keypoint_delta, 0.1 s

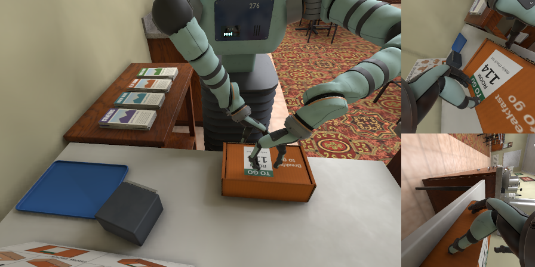R 153 506 488, -6 81 -59, 100 5 -4, 81, tips 13 -11 103, 18 89 104, 3 90 105. L 150 434 364, -2 98 -20, 100 2 -3, 35, tips 13 -16 104, 17 -63 105, 4 -63 105. Base. Camera 1324, -4 66 75, 100 6 0

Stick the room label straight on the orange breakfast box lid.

R501500500t500500500m500500500 L484516502494499499503499498t500500500i500500500m500500500 B500500500
